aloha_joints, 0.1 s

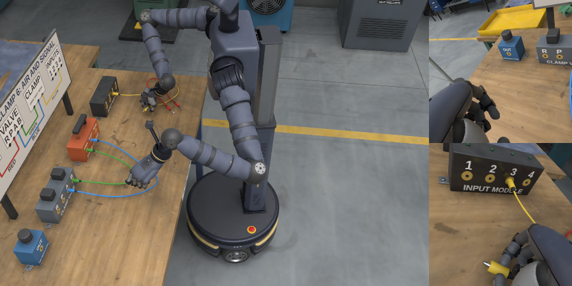R joints 84 21 -129 121 -143 90 -10, 420 -110 25, 16 19 -97, 66 -75 -4, 1, tips 18 35 106, 18 58 108, 7 44 67, -10 40 60, -21 40 54. L joints -24 54 44 127 53 -84 46, 401 480 218, 14 -19 -97, -82 -57 -1, 14, tips 17 -26 106, 17 -68 108, 6 -44 74, -10 -40 66, -22 -39 59. Torso joints 786. Base. Camera 218 1435 1366, -5 -70 -72, -100 8 0
[-0.423, 0.943, 0.771, 2.214, 0.916, -1.466, 0.810, 0.15, 0.017, -0.026, 0.106, 0.017, -0.068, 0.108, 0.006, -0.044, 0.074, -0.010, -0.040, 0.066, -0.022, -0.039, 0.059, 1.459, 0.372, -2.244, 2.107, -2.488, 1.565, -0.172, 0.01, 0.018, 0.035, 0.106, 0.018, 0.058, 0.108, 0.007, 0.044, 0.067, -0.010, 0.040, 0.060, -0.021, 0.040, 0.054, 0.786, 0.000, 0.000, 0.000]

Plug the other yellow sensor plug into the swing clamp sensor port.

[-0.423, 0.943, 0.769, 2.212, 0.916, -1.465, 0.809, 0.15, 0.017, -0.026, 0.106, 0.017, -0.068, 0.108, 0.006, -0.044, 0.074, -0.010, -0.040, 0.066, -0.022, -0.039, 0.059, 1.493, 0.392, -2.090, 2.073, -2.278, 1.545, -0.175, 0.00, 0.019, 0.043, 0.102, 0.020, 0.049, 0.103, 0.007, 0.044, 0.064, -0.010, 0.041, 0.057, -0.021, 0.040, 0.052, 0.787, 0.000, 0.000, 0.000]
